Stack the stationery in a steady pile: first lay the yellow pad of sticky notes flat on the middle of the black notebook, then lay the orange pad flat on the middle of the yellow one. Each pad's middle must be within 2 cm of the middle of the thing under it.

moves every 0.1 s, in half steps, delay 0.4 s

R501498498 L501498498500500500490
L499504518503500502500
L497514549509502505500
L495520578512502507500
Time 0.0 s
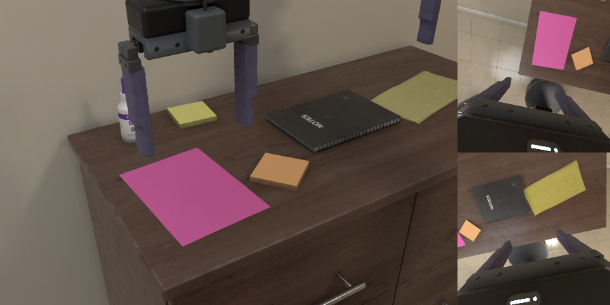C530 R590564449500600500587500550110e642491383 L491566374500600500587500550110e546484310

L491524596516502509500
L490528607518502508500
L491528610520504509500
L491526610520504509500e506528563
L492526611520502509500
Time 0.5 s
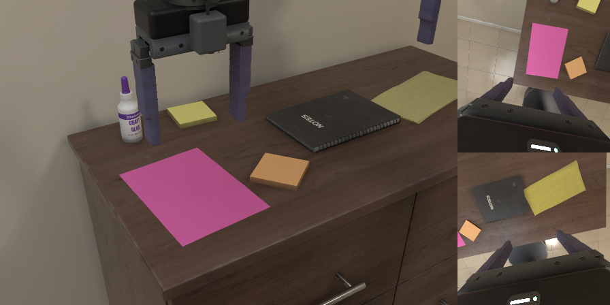C530 R590564449500600500587500550110e642491383 L490569387497600506587500549100e547485317

L492526611520502509500
L491526610520504509500
L491526610519504511500
L491526610521502512500
L492526611522502510500
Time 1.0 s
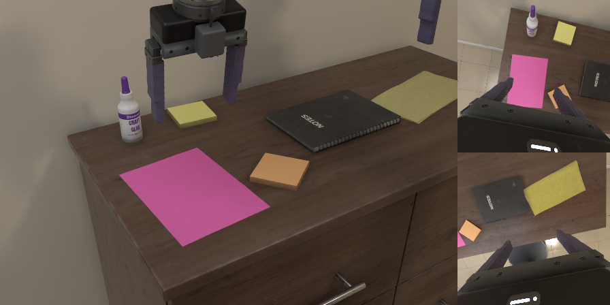C530 R590564449500600500587500550110e642491383 L487577417489597522589499546100e547493336

L492526608520504509500
L491528605520504509500
L491532601520502509500
L492536587518502508500
L492540567514502508500
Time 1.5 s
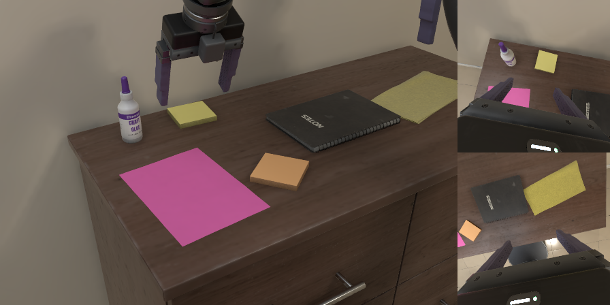C530 R590564449500600500587500550110e642491383 L485586447482591538590500544100e545505351

L492536542509502505500
L494532522
L497520510
L499506502
hold
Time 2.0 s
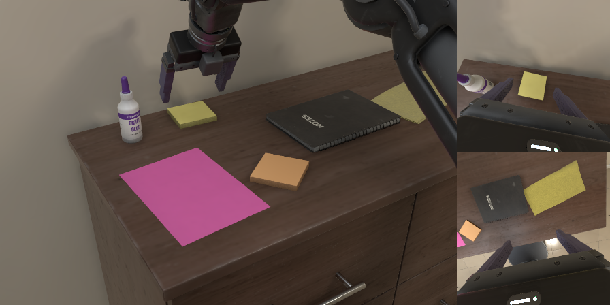C530 R590564449500600500587500550110e642491383 L482596471477584550591501542100e540523364

hold
hold
hold
hold
L500496496e506502501
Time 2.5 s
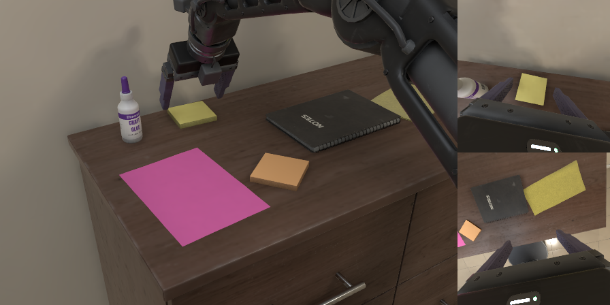C530 R590564449500600500587500550110e642491383 L481600473477583551591500541100e539528365

hold
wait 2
L495518504503500499500
L492536509
L495536509
L497524505500500500460
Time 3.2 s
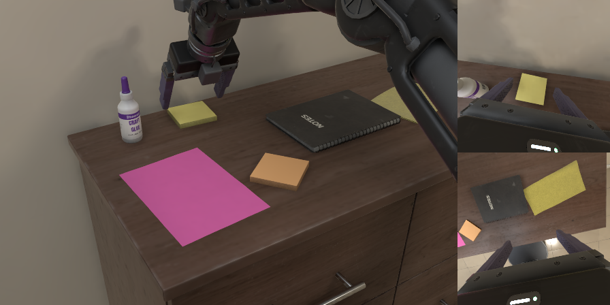C530 R590564449500600500587500550110e642491383 L481600472476583551591500541100e540528366

L499510502502500501460
L499504497502500501460
L501498498
L501498498500500500460
L499498497500500500460
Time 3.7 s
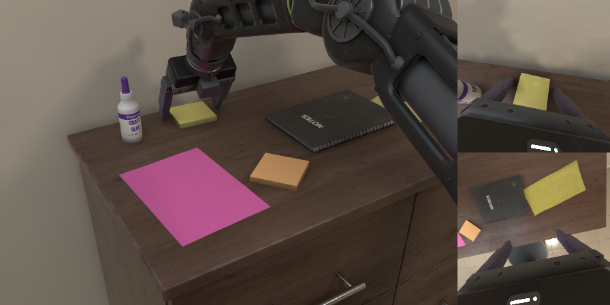C530 R590564449500600500587500550110e642491383 L480608475477583551591500541100e537533367

L499498497500500500460
L499498497500500500490
L500498496500500500490
L500498496500500500490
L501498498
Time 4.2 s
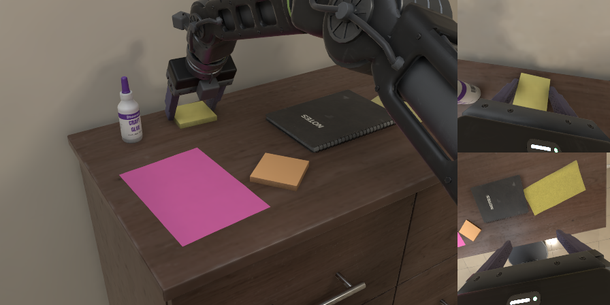C530 R590564449500600500587500550110e642491383 L480608475477582552591500541075e537533367

hold
hold
hold
hold
R517512507 L506472490
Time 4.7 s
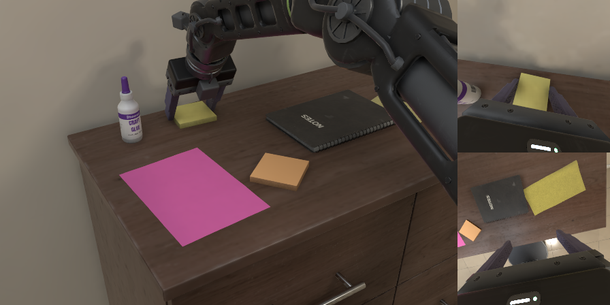C530 R590564449500600500587500550110e642491383 L480608475477582552591500541075e537534367

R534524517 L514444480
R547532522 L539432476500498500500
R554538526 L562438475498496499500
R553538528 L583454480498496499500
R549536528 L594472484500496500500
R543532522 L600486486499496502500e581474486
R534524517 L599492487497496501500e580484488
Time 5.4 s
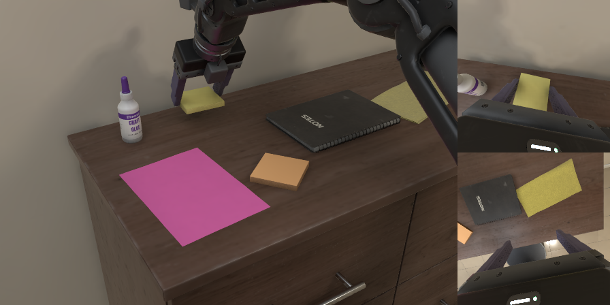C530 R598570453500600500587500550110e644491384 L486597471476582552591499542075e542524364

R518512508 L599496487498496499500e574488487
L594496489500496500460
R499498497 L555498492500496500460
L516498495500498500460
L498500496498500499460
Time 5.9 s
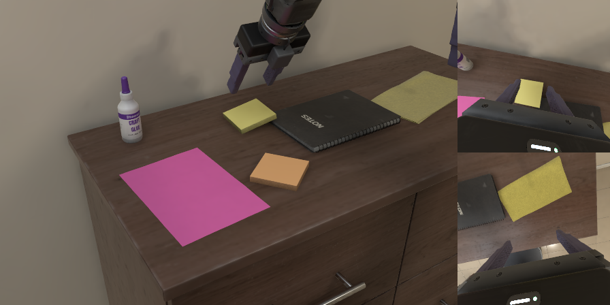C530 R610579460500600499587500550110e647493386 L512591468474582551589500545065e562513359

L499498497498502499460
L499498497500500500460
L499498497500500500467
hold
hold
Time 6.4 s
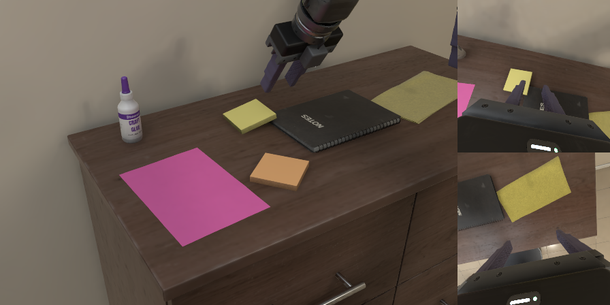C530 R610579461500600500587500550110e647493387 L522591467473582550588500547038e571511357

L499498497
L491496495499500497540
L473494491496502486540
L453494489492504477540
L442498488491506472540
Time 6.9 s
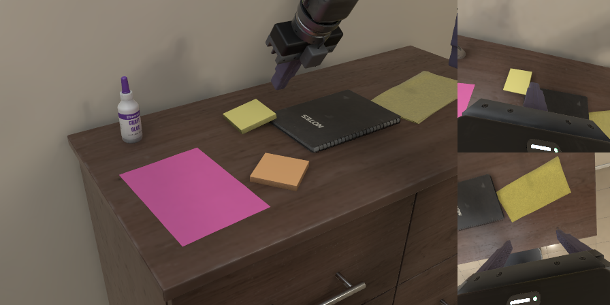C530 R610579461500600500587500550110e647493387 L522591467474583550588500547000e571511357

L448508491491506472540
L464522495494504478540
L481534501496504486540
L494530503498502495540
L498522503500500500539
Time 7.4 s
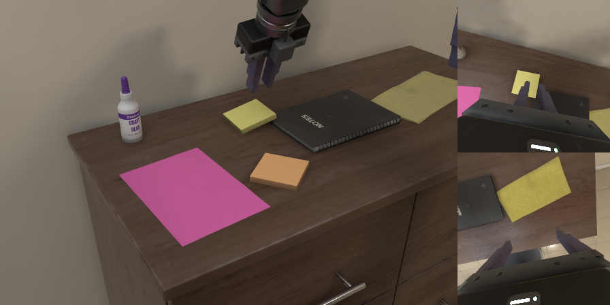C530 R609579461500600500587500550110e647493387 L512591465490589545589488545026e557511359

hold
hold
hold
hold
L501518503
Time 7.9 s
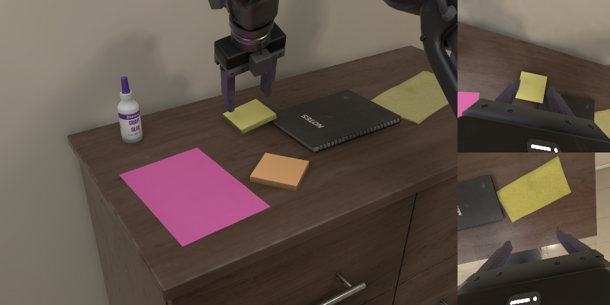C530 R610579460500600500587500550110e647493386 L508598466498590543588482543071e546518362

L501538507500498500500
L502538505
L501522503500500500460
L500512500500500500460
L498504499500500500460
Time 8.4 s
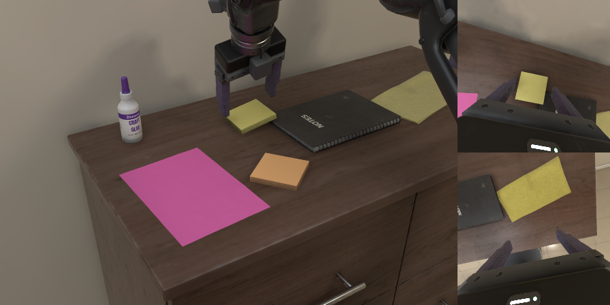C530 R610579460500600500587500550110e647493386 L508601466498590543588482544088e546519363

hold
hold
L501498498502500501460
L501498498502500501490
L499498497500500500490
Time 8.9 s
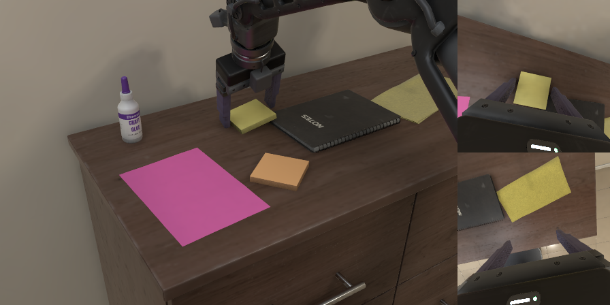C530 R610579460500600500587500550110e647493386 L508606468497591542588482544085e546523365

L499498497500500500490
hold
hold
hold
hold
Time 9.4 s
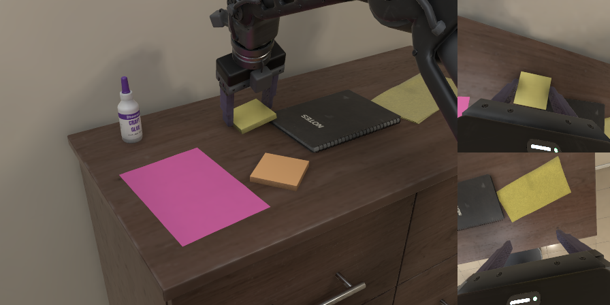C530 R610579460500600500587500550110e647493386 L508606468497590543588482544075e546523365

L500472491
L506446485499498502500
L526434483497498505500
L550438485496498507500e554470487
L571454488493496508500
L587472492492496509500
L593488495494496510500
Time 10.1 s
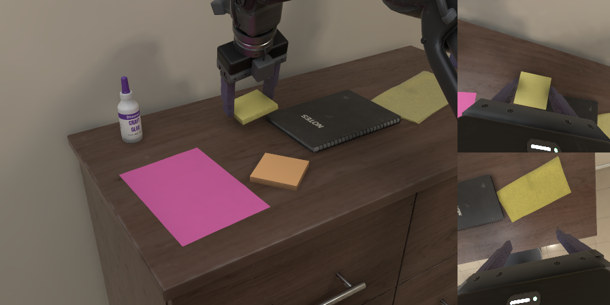C530 R609579460500600500587500550110e647493386 L509599466496590542588483545075e547519363

L592498497494496510500
L585504500495496509500
L578510500496498507500
L561520502497498505500
L540530502498500503500
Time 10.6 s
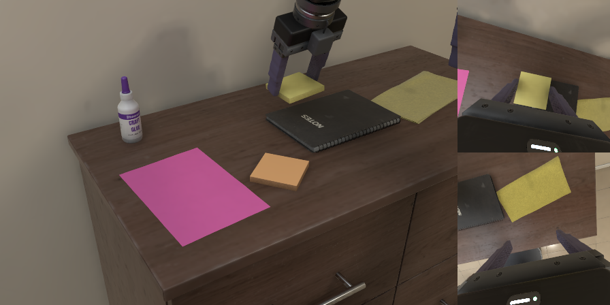C530 R610579460500600500587500550110e647493387 L531590464487592537587493548075e565513359

L519530504499500502500
L503524502
L498514499
hold
hold
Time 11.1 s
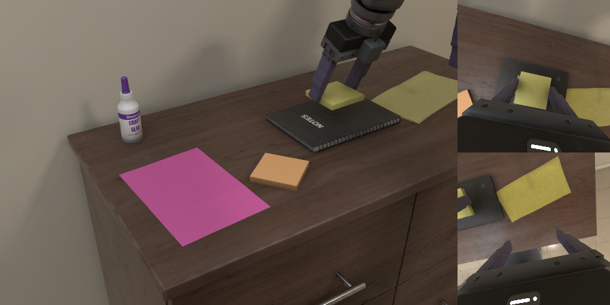C530 R610579461500600500587500550110e647493387 L548596465481592534587500550075e577518360

hold
L500514500
L500530500502502501500
L498526499
L499512497500500500515
L499504497500500500500
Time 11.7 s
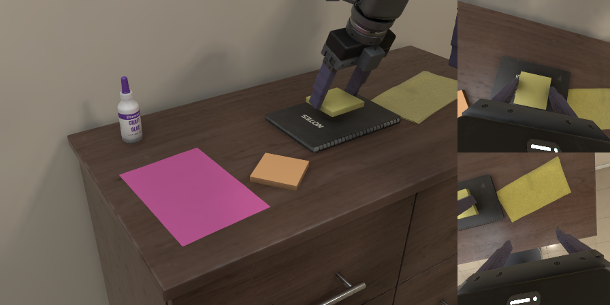C530 R610579460500600500587500550110e647493386 L548599466481592534586500550075e578520361

hold
hold
hold
hold
L501468489500496500510
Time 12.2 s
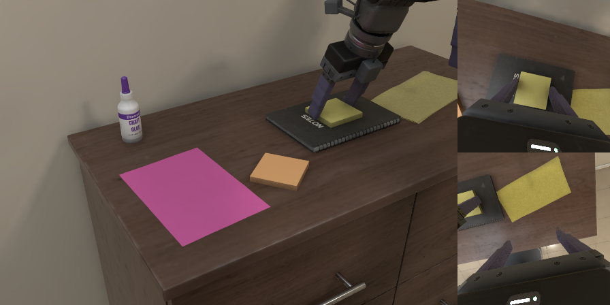C530 R610579461500600500587500550110e647493387 L548605466481592534587500550081e578522362

L499438477500490500500
L482434451499480497500e518462469
L464448426498470496500
L449466411497464498500
L441484405497462498500
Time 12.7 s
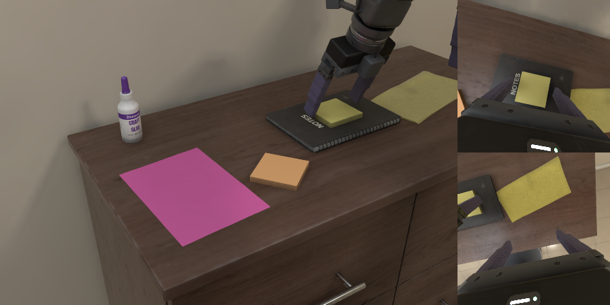C530 R610579461500600500587500550110e647493387 L548600465480592534586500551100e578520361

L440496404497462498500
L439502405497462498500
L439508408497464498500
L441516414497466498500e509492484
L452528431498472499500
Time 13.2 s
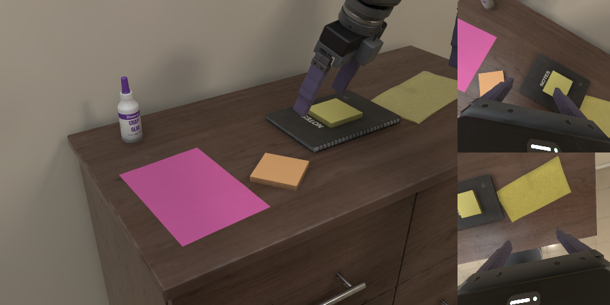C530 R610579460500600500587500550110e647493387 L537590444473593525567499575100e583508350

L465536452497480501500
L477536476497488501500
L489530491
L497518498
hold
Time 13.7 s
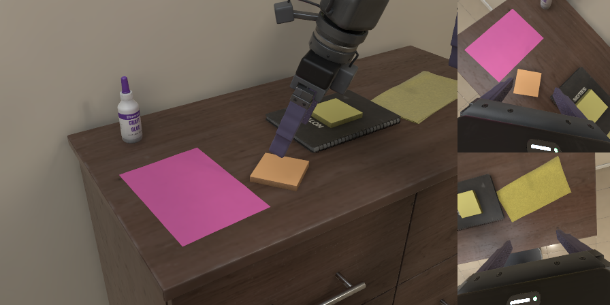C530 R610579460500600500587500550110e647493387 L522595422469594515541499591100e585503344

hold
hold
L497518498
L496536500
L496534500
L497524498500500500460
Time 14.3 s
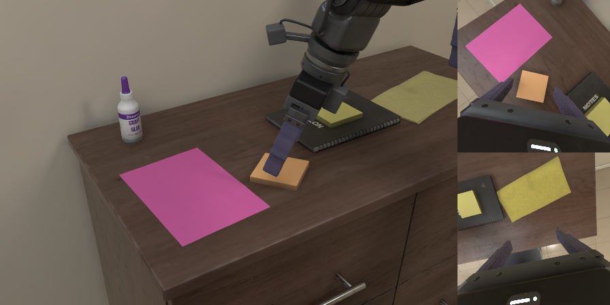C530 R610579460500600500587500550110e647493387 L520601421468594513538500592100e585505346

L497512498502502501460
L498504499502502501460
L501500498
L499498497500500500460
L499498497500500500460
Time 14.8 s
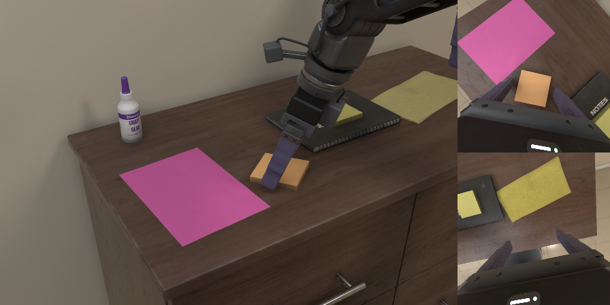C530 R610579461500600500587500550110e647493387 L519608421468594513538500592100e584508349

L499498497501500498490
L501498498501500498490
L499498497500500500490
hold
hold
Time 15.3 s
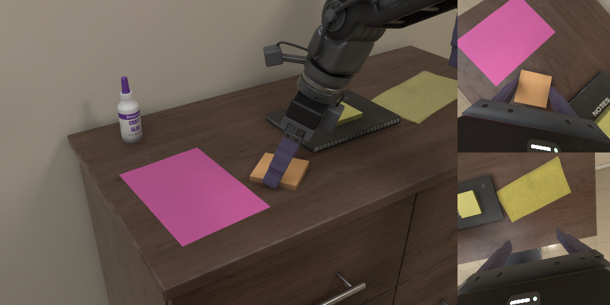C530 R610579460500600500587500550110e647493387 L519608421468594513539500592075e584508349

hold
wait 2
L505468498500504500500
L514438503500510500500
L532428525500520500500
L544434552500530500500
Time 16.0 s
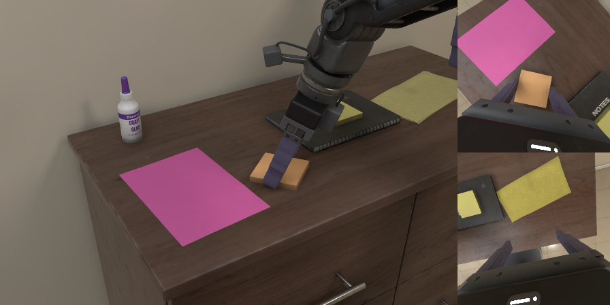C530 R610579460500600500587500550110e647493387 L519608421468594513539500592075e584507349

L553452574500534500500e493506512
L556470587500536500500
L561484592500536500500
L558490593501536498500
L554494591503536499500
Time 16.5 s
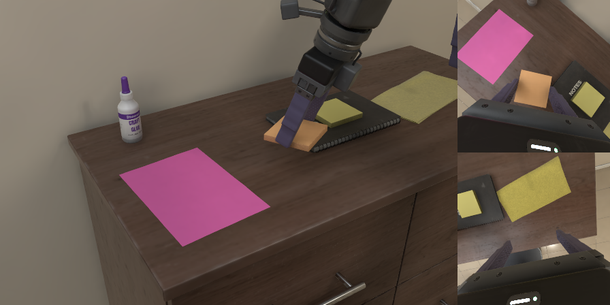C530 R610579460500600500587500550110e647493387 L527593430471594519555500583075e583503344

L550500586503534499500
L542514572503528499500
L530524556503520499500
L515528534503510499500
L502528513501504498500
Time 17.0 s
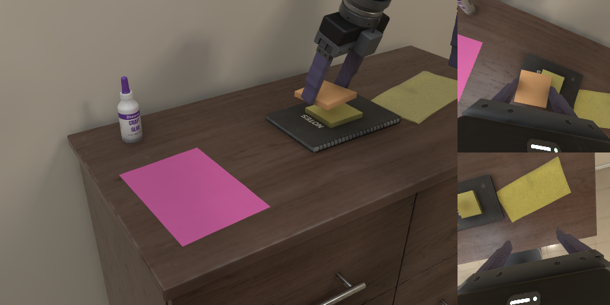C530 R610579461500600500587500550110e647493387 L543590455479594527580501560075e579511355

L499518502
hold
hold
hold
L499514493503500499500
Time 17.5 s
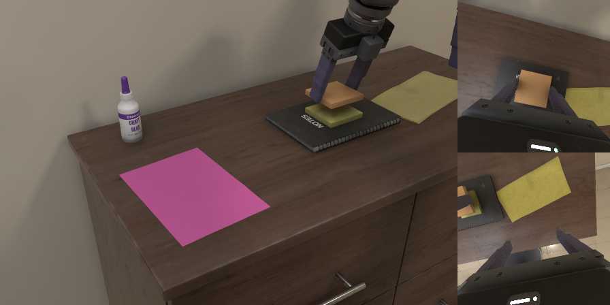C530 R610579461500600500587500550110e647493386 L548597466483594529587500550075e574521363

L500530491
L501524494e511508501
L502512497500500500515
hold
hold
hold
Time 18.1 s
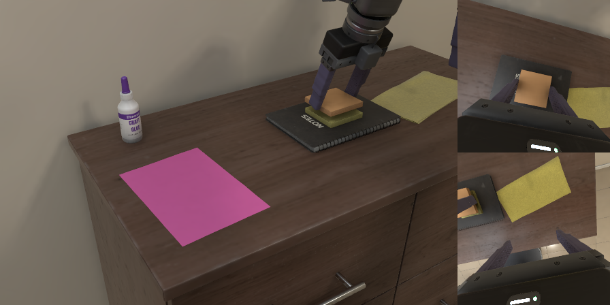C530 R610579460500600500587500550110e647493387 L548600466483594530587499550075e575521363

hold
hold
hold
hold
L501474494500500500520
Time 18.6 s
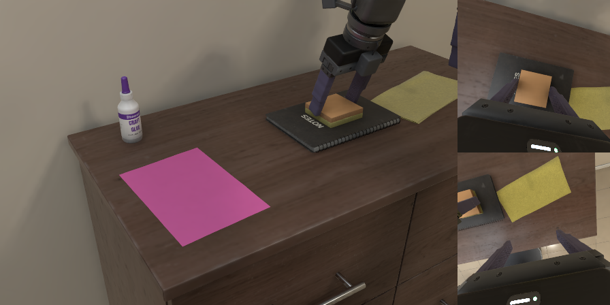C530 R610579460500600500587500550110e647493387 L549602466483594530587499550082e576522363

L504450489
L507430483
L508424477
L512424475
L513430473
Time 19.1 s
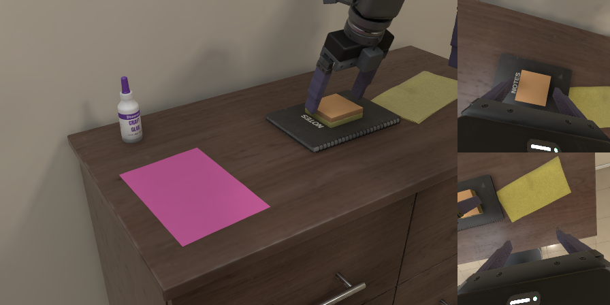C530 R610579461500600500587500550110e647493387 L549598465483594530587499550103e576521363

L513440473
L512454475
L506474485
hold
L498498496
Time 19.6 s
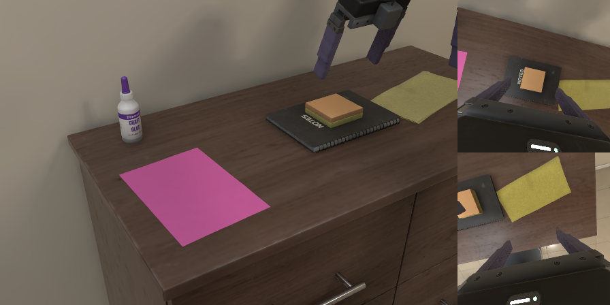C530 R610579460500600500587500550110e647493387 L552579459483594531587499550110e577511355

hold
hold
hold
hold
hold
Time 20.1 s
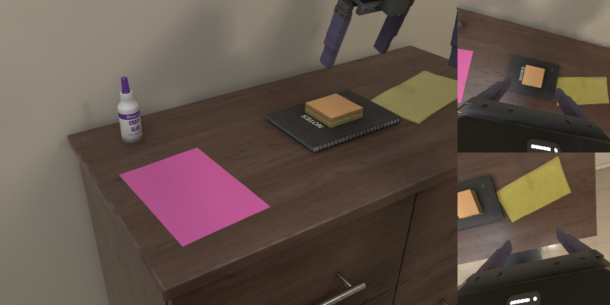C530 R610579461500600500587500550110e647493387 L553575457483594530587499550110e578508352

hold
hold
hold
hold
hold
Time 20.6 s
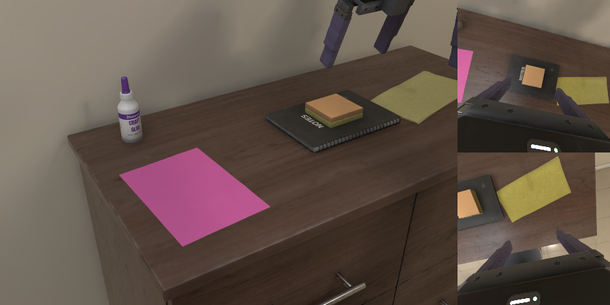C530 R610579461500600500587500550110e647493387 L553575457483594530587499550110e578508352

hold
hold
hold
hold
hold
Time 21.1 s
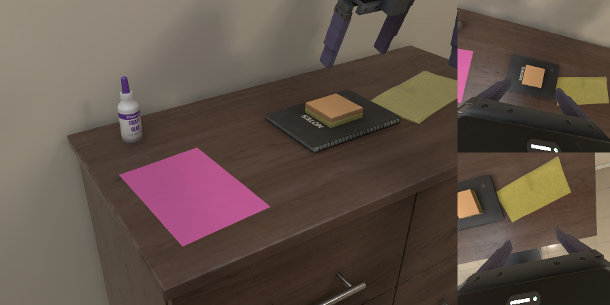C530 R610579460500600500587500550110e647493387 L553575457483594530587499550110e578508352

done
